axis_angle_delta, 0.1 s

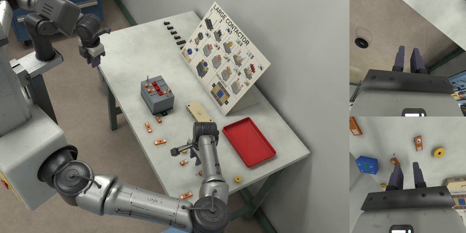R 464 -355 64, 0 -1 -100, 27 96 -1, 26. L 431 198 175, 0 0 -100, 2 -100 0, 18. Base. Camera -124 -655 1188, 48 35 -81, 69 -72 9

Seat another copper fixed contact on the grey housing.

right position: -1.5 -3.1 -1.6; rotation: 0.01 0.01 1.00 10.2
left position: 0.0 0.0 0.0
base: 0.0 0.0 0.0
